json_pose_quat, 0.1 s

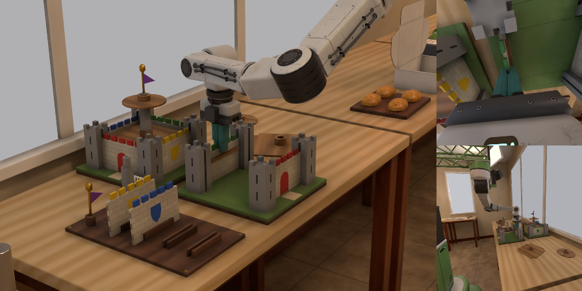R 669 196 105, 1 0 -100, -100 1 -1, 5. Base. Camera -371 1609 771, 56 -75 -35, -81 -59 -2
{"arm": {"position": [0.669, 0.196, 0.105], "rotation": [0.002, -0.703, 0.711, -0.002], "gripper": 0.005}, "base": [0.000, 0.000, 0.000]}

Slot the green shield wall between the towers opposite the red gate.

{"arm": {"position": [0.668, 0.196, 0.105], "rotation": [0.002, -0.703, 0.711, -0.001], "gripper": 0.022}}
